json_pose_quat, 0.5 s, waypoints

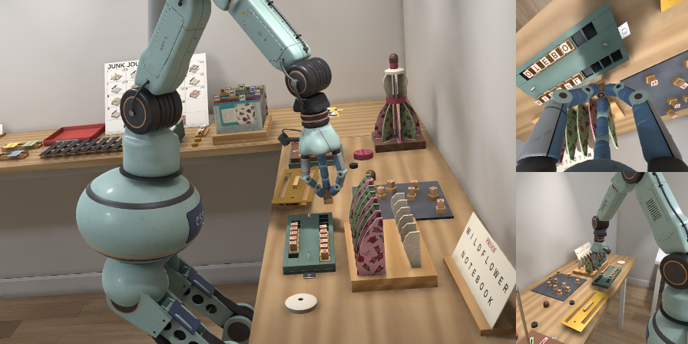R 409 -206 104, 7 1 -100, 82 57 6, 11, tips 0 -14 147, 11 6 147, -12 8 147. Base. Camera 525 -1549 604, -18 93 -31, 98 16 -11
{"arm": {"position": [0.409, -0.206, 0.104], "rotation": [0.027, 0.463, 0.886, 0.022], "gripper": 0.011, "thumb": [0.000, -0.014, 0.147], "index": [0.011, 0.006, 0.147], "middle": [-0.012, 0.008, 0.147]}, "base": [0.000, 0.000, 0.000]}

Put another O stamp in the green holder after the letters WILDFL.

{"arm": {"position": [0.396, -0.231, 0.063], "rotation": [0.030, 0.472, 0.881, 0.019], "gripper": 0.000, "thumb": [0.000, -0.008, 0.145], "index": [0.010, 0.006, 0.147], "middle": [-0.005, -0.002, 0.142]}}
